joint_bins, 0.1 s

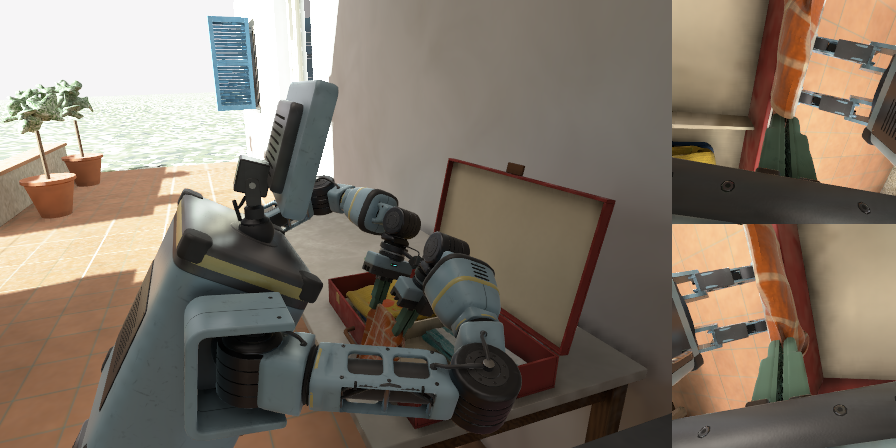R joints 113 28 -70 103 113 -101 -8, 412 -71 960, -39 21 -90, 92 0 -39, 2. L joints 136 25 -99 100 129 -85 -18, 411 50 963, -40 -14 -91, -92 1 40, 2. Torso joints 358. Base. Camera 25 -808 1480, 30 90 -31, 94 -33 -3

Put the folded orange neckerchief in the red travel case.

126 127 127 122 126 127 123 0 125 126 127 123 126 127 125 0 128 128 128 128
